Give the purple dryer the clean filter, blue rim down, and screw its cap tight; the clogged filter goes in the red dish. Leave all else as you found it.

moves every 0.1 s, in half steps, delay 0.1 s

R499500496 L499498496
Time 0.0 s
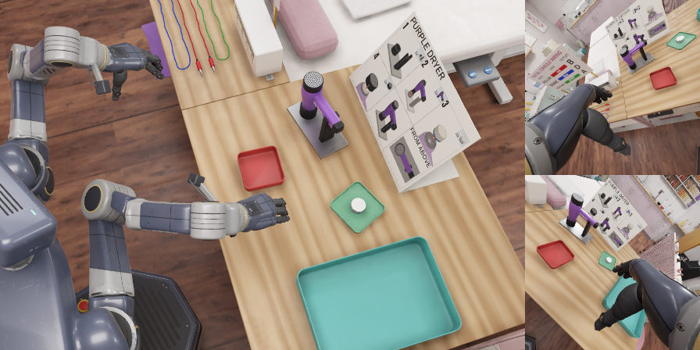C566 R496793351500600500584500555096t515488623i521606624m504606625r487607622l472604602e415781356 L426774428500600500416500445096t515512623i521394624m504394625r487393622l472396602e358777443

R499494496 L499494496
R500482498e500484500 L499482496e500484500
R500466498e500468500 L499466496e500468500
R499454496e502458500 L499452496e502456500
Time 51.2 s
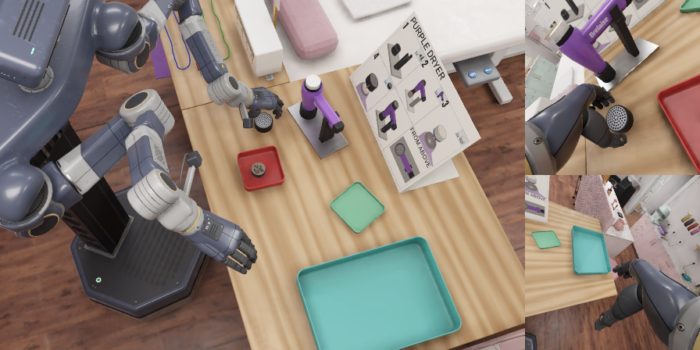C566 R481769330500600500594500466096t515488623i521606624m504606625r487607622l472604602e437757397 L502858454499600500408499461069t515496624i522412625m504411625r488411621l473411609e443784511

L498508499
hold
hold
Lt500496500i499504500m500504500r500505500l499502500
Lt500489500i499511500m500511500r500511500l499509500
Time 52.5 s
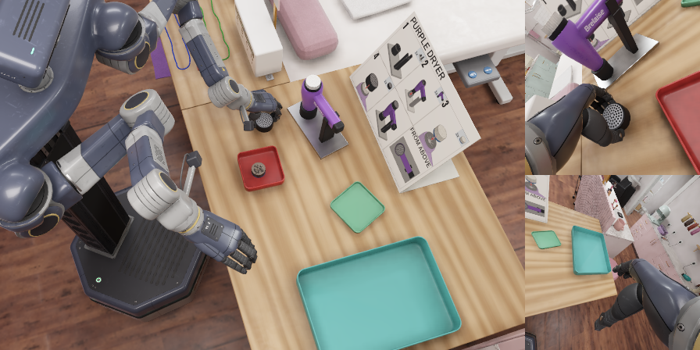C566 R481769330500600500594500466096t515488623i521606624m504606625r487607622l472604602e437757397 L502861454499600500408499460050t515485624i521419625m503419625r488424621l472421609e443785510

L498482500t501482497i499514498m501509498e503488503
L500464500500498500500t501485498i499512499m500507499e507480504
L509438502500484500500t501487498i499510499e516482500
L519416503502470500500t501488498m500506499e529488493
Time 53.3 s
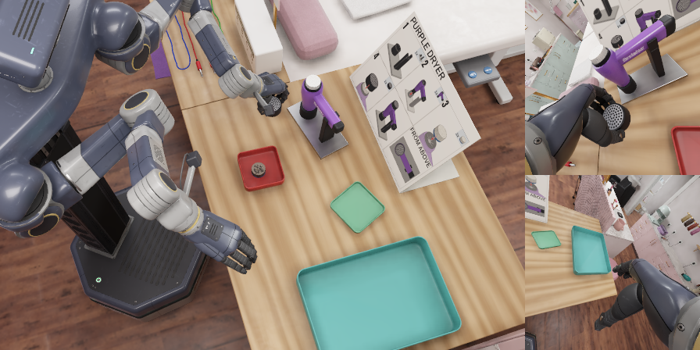C566 R481769330500600500594500465096t515488623i521606624m504606625r487607622l472604602e437757397 L509837456500600500426499433052t515487624i521420625m504420625r488427621l472424609e452781508

L540410511500436500500e579434460
L546416509502432500500e578408456
L548430509502432500500e568410450
Re501502498 L548446511500432500500e553420449
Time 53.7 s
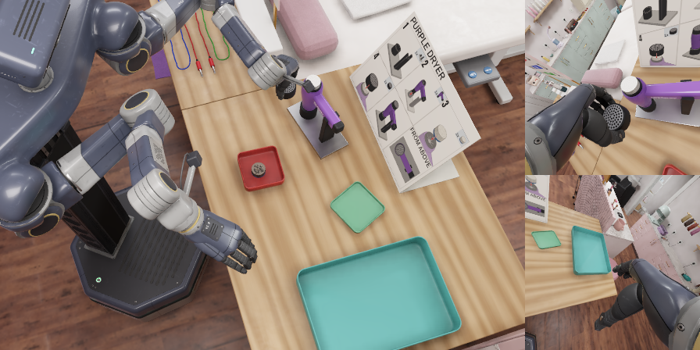C566 R481769330500600500594500466096t515488623i521606624m504606625r487607622l472604602e437757397 L518818459500600500465500406052t515487624i521420625m504420625r488427621l472424609e468768500

L547464513500430500500e547430443
L547480513500430500500e544440437
L547490513500432500500e538458437
L544496512500436500500e533470436
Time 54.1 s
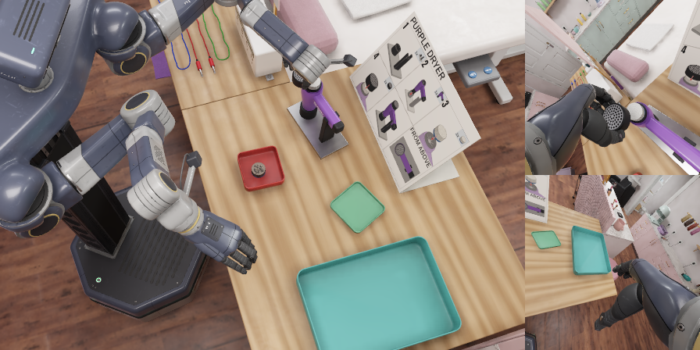C566 R481769330500600500594500465096t515488623i521606624m504606625r487607622l472604602e437757397 L528810461499600500512500401052t515487624i521420625m504420625r488427621l472424609e479752488

L529508507502456500500e526484448
L514518505501478498500e514496472
L503514503500492498500e505500488
hold
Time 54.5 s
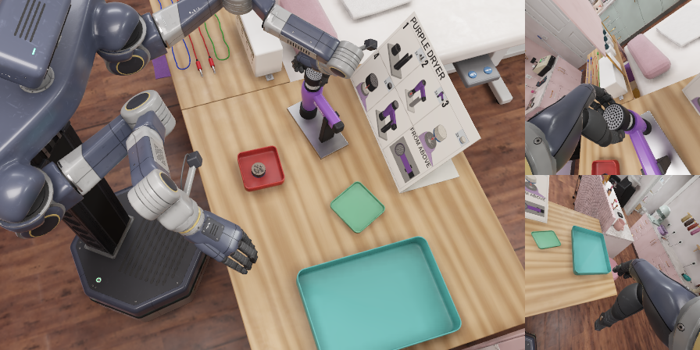C566 R481769329500600500594500465096t515488623i521606624m504606625r487607622l472604602e437757397 L536811463499600500549500413052t515487624i521420625m504420625r488427621l472424609e484748477

hold
hold
L493506498
L491512498e501500498
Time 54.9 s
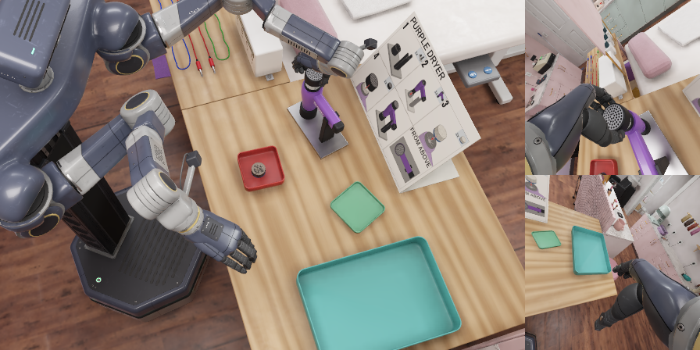C566 R480769330500600500594500466096t515488623i521606624m504606625r487607622l472604602e437757397 L537812464500600499551500414052t515487624i521420625m504420625r488427621l472424609e484748477

L494516500e502496493
L496516499e504496491
L496514499500498500500
L498512499t502488499
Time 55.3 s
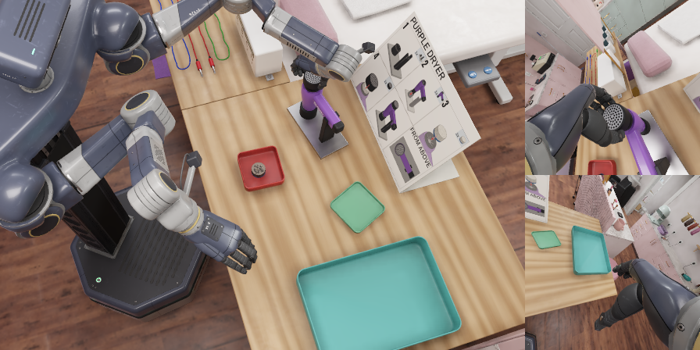C566 R481769330500600500594500466096t515488623i521606624m504606625r487607622l472604602e437757397 L536816464500600499551500414052t515487624i521420625m504420625r488427621l472424609e485747477

L498510499
L498508499
L496506499
L496502499500504500500
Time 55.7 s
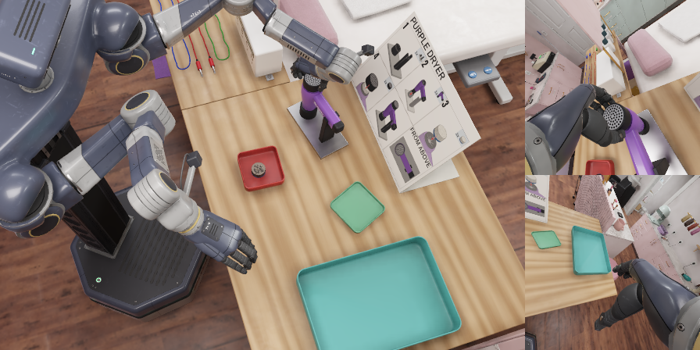C566 R481769330500600500594500466096t515488623i521606624m504606625r487607622l472604602e437757397 L536819464500600499552500414052t516487624i521420625m504420625r488427621l472424609e485748477

L496502499500524500500
L498502499500550500500t499487499
L498502500500576500500e477472533
L496502501500596500500e466482552
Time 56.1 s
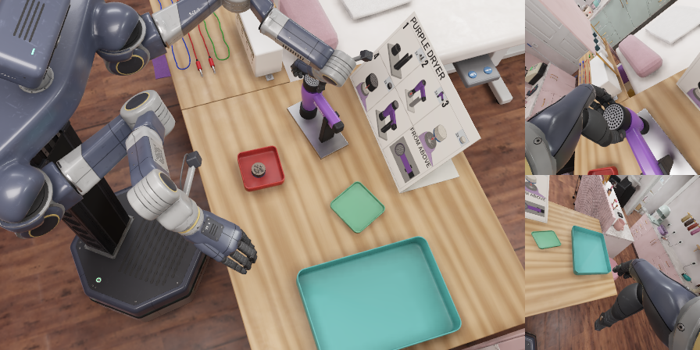C566 R481769330500600500594500466096t515488623i521606624m504606625r487607622l472604602e437757397 L536819464500600499535500406052t516487624i521420625m504421625r488427621l472424609e483747479

L496502499500604500500e454506571
L496502499500604500500
L496502501500606500500
L496502499500606500500
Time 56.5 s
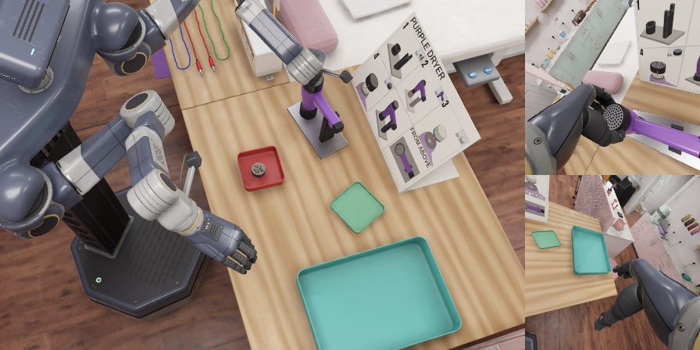C566 R481769330500600500594500466096t515488623i521606624m504606625r487607622l472604602e437757397 L536819464499600500462499408052t516487624i521420625m504421625r488427621l472424609e474745493

L496502499500606498500e422492565
L496502499500604498500
L496502499500592500500e437504543
L496502499500582500500
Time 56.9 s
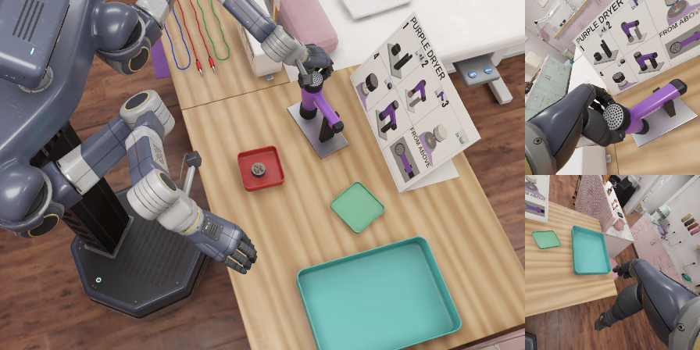C566 R480769330500600500594500466096t515488623i521606624m504606625r487607622l472604602e437757397 L536819464499600500411499454051t516487624i521420625m504420625r488427621l472424609e457743506

L496502499500576500500
L496502501498570499500e468522520
L498502500498566499500
L498500500500564498500e487546514
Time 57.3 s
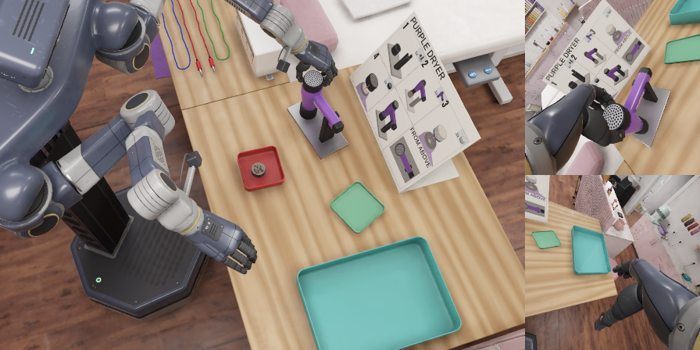C566 R481769330500600500594500466096t515488623i521606624m504606625r487607622l472604602e437757397 L536819463499600501401499513051t515487625i521420625m504420625r488427621l472424609e448745512

L496500501500566500500
L498502499500570500500
L498502499500576500500e526568489
L498502499500588500500
